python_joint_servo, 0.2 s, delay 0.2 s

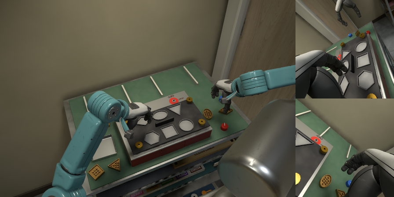R joints 122 44 -86 129 73 -96 90, 483 -158 996, 0 0 -100, 99 -14 0, 70, tips 15 5 125, 24 88 125, 6 93 125. L joints 85 48 -38 115 94 -92 0, 479 178 1023, 1 0 -100, -47 88 -1, 71, tips 15 -6 124, 24 -91 125, 6 -93 125. Torso joints 188. Base. Camera 14 309 1683, 64 -23 -73, -37 -93 -3
right.servo_j([2.127, 0.776, -1.507, 2.250, 1.273, -1.671, 1.570])
right.gripper.move(0.070)
right.move_thumb(0.015, 0.005, 0.125)
right.move_index(0.024, 0.088, 0.125)
right.move_middle(0.006, 0.093, 0.125)
left.servo_j([1.489, 0.838, -0.659, 2.000, 1.634, -1.611, 0.005])
left.gripper.move(0.071)
left.move_thumb(0.015, -0.006, 0.124)
left.move_index(0.024, -0.091, 0.125)
left.move_middle(0.006, -0.093, 0.125)
torso.move(0.188)
base.move(0.000, 0.000, 0.000)

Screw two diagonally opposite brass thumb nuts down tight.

right.servo_j([2.057, 0.744, -1.492, 2.083, 1.236, -1.463, 1.221])
right.gripper.move(0.038)
right.move_thumb(0.015, 0.022, 0.125)
right.move_index(0.024, 0.075, 0.125)
right.move_middle(0.006, 0.073, 0.125)
left.servo_j([1.417, 0.919, -0.690, 2.183, 1.439, -1.557, 0.346])
left.gripper.move(0.037)
left.move_thumb(0.015, -0.022, 0.124)
left.move_index(0.024, -0.071, 0.125)
left.move_middle(0.006, -0.073, 0.125)
